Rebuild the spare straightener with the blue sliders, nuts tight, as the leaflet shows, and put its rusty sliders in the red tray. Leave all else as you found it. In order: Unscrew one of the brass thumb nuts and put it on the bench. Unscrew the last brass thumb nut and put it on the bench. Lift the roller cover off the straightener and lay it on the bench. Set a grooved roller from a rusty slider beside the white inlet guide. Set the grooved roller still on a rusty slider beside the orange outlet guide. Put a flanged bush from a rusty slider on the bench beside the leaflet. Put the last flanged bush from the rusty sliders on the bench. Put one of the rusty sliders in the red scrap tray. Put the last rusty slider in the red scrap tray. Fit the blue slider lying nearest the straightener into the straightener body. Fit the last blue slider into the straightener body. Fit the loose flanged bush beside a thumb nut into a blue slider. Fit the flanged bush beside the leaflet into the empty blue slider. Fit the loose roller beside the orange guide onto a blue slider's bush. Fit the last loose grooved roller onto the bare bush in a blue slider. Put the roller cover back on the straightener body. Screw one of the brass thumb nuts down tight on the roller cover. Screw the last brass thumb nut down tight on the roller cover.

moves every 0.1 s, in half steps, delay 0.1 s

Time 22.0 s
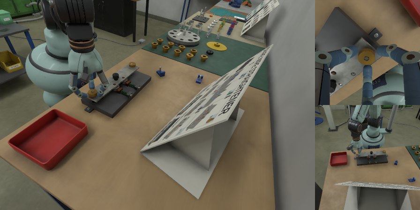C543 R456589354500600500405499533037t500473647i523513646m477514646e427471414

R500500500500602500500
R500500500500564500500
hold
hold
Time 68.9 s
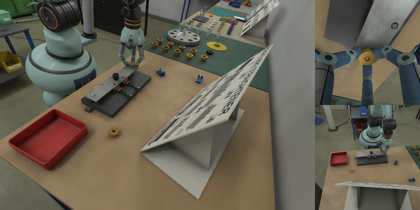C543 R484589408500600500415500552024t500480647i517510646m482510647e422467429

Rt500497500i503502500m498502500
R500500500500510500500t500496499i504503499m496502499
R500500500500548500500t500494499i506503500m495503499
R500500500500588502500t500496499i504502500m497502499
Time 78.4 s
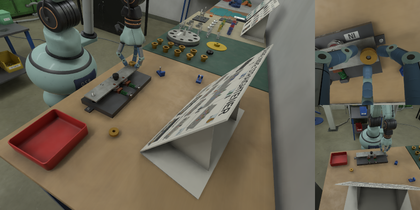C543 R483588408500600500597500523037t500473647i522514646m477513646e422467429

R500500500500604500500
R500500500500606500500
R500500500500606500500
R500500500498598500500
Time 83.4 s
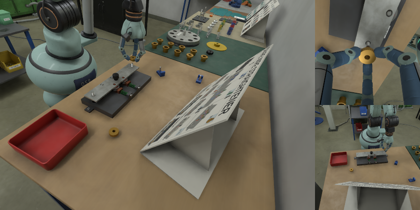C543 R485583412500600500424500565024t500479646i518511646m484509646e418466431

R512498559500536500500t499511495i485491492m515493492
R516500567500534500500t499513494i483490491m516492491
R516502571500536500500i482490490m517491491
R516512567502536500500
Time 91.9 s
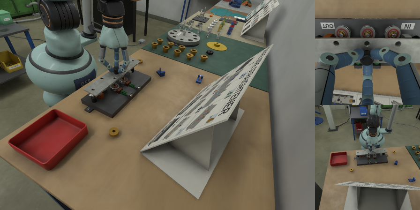C543 R472580380500600499583500556016t500485645i512507645m484510646e420467429

R577496461i468482472
R587504455
R587512455
R575534463
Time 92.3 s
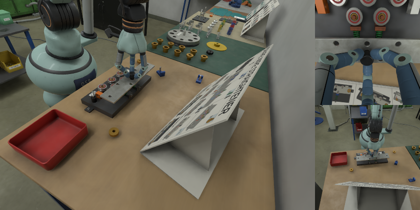C543 R489580372499600500583501556016t500485645i512507645m484510646e430470421

R558556472
R535564482
R514558493
R504542498
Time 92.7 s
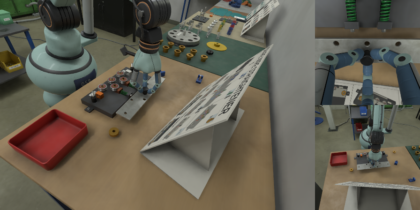C543 R500592366499600500583501556016t500485645i512507645m484510646e443478411

R500524500
R498516500
R498512500
R500506500
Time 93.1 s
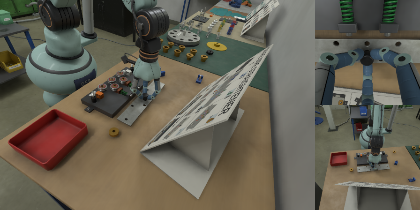C543 R500598366500600500583500556016t500485645i512507645m484510646e446481409

hold
hold
R498500500t500521488i474486481m528481480
Rt500508497i490495495m511493495
Rt500499500i501500500m499500500
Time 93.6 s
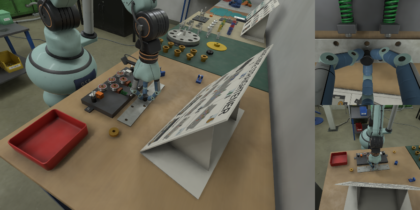C543 R500598366500600500583500556016t500485645i512507645m484510646e447481409

Rt500497500i502501500m497502500
Rt500496499i504502499m496502499
Rt500487500i513507500m490506500
Ri513508500m491505500
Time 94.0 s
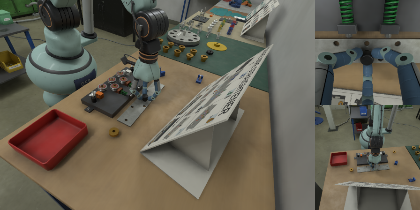C543 R500598366500600500583500556023t500481646i515509646m481511646e447481409

Ri509506501m494503501
Rt500497501i504502501m499500500
hold
hold
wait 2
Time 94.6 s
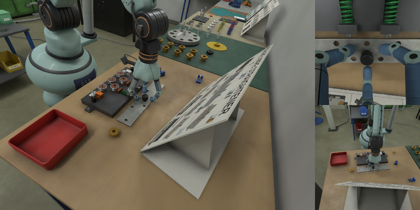C543 R500598366500600500583500556045t500469647i527515647m474515646e447481409

hold
R502498500
hold
R500498500
R498494500
R500490500
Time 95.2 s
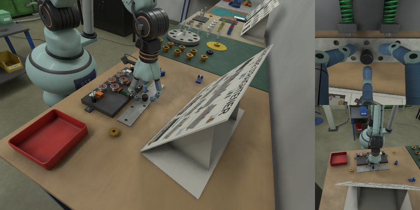C543 R500598366500600500583500556045t500469647i527515647m474515646e447481409

R500480500
R498470502500504500500
R487462511500522500500
R475462522500544500500
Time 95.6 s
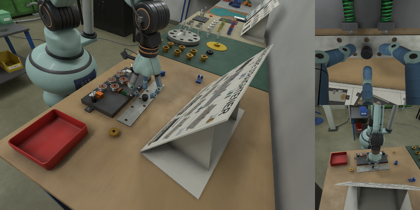C543 R500593366500600500585500553045t500469647i527515647m474515646e444479410

R453470541500564500500
R434482556500578500500
R426490561500584500500
R428498560502584500500
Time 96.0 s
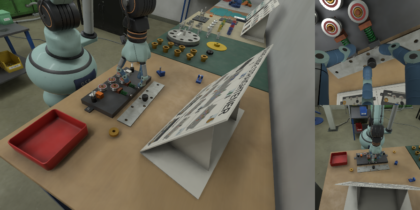C543 R488587376501600499600500504045t500469647i527515647m474515646e434472418

R445508547502572502500
R462520532502554502500
R481532517500530500500
R494538506500510500500
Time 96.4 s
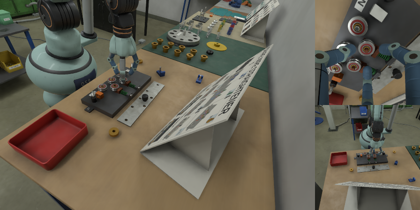C543 R477590385500600500590500457045t500469647i527515647m474515646e425468425

R500530500
R502518498
R500508500
hold
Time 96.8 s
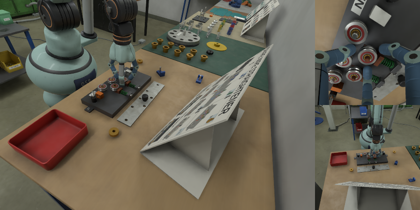C543 R477595385500600500589500455045t500469647i527515647m474515646e429470423

hold
hold
Rt500506500i495498500m504498500
hold
Rt500506500i495497500m504498500
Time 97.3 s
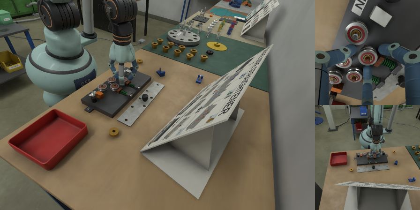C543 R477595386500600500589500455041t500472647i525514647m475514646e429470423

Rt500506500i495497500m504498500
Rt500505500i495497500m504498500
Rt500501500i498499500m504498500
Rt500502499i498498499m501499500
Rt500507497i492495496m507496497
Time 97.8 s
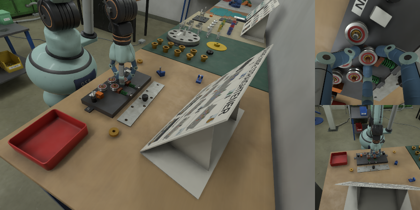C543 R477595386500600500589500455031t500477647i521512647m479512647e429470423

Rt500512495i486491493m512493494
Ri487492494
R500496500t500510496
R500490500
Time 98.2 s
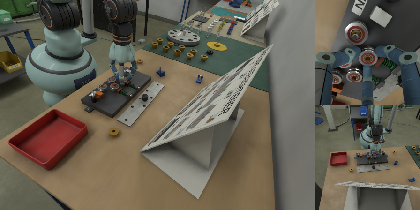C543 R477595386500600500589500455029t500479646i520511647m480512646e429470423

R500478500
R502466500
R510462505
R527470514t500511495i486492493m512493494
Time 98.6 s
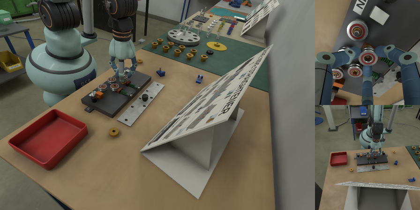C543 R477591386500600500589500455029t500479646i520511647m480512646e426469425

R549484525502500502500t500512495i484491492m514492493
R570500536t500513494i483490491m516491492
R574518539
R556536530
